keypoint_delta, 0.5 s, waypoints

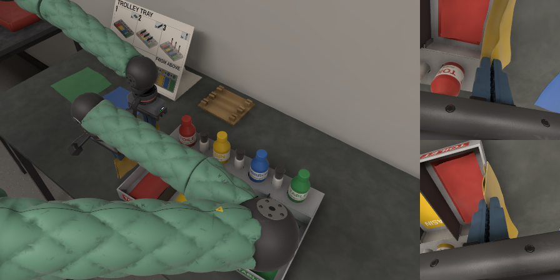R -265 754 614, 10 98 15, -84 0 55, 2. L -185 756 729, -1 100 0, -84 -1 55, 3. Base. Camera 922, 0 75 67, 100 0 0

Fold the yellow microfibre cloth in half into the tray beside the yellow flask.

R555517468503500497496500502 L551518468498500502506500498 B500500500
